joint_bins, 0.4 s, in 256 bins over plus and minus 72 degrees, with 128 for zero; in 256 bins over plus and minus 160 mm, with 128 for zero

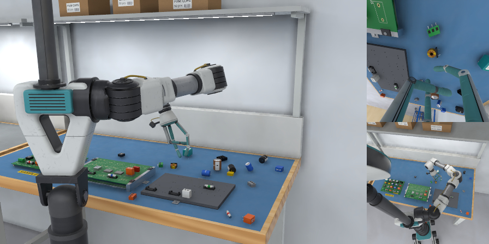R joints 98 46 -110 85 -91 99 -99, 501 -323 66, -25 -33 -91, 74 -67 4, 55, tips 0 53 154, 21 12 199, -21 12 199. Torso joints 372. Base. Camera -1000 -470 599, 97 8 -25, 8 -100 -2

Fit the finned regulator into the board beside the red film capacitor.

129 127 118 133 97 122 155 81 128 128 128 128 128 128 128 128 128 133 128 128 128
